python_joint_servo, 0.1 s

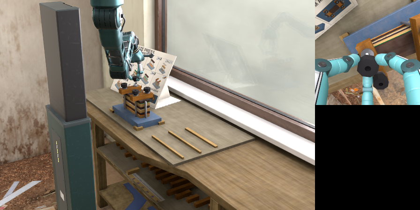R joints -53 29 89 -12 -79 -164, 404 396 220, 0 0 -100, -82 -57 0, 30, tips 0 -23 152, 20 12 152, -20 12 152. Torso joints 788. Base. Camera -607 -1534 926, 48 80 -37, 86 -51 0
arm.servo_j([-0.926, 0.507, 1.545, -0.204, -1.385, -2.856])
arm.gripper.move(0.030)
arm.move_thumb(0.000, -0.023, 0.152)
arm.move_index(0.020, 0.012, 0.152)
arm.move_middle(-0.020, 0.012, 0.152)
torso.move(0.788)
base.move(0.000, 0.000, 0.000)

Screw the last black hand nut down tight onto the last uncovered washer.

arm.servo_j([-0.924, 0.505, 1.536, -0.203, -1.375, -2.855])
arm.gripper.move(0.015)
arm.move_thumb(0.000, -0.014, 0.147)
arm.move_index(0.006, 0.003, 0.145)
arm.move_middle(-0.007, 0.004, 0.146)
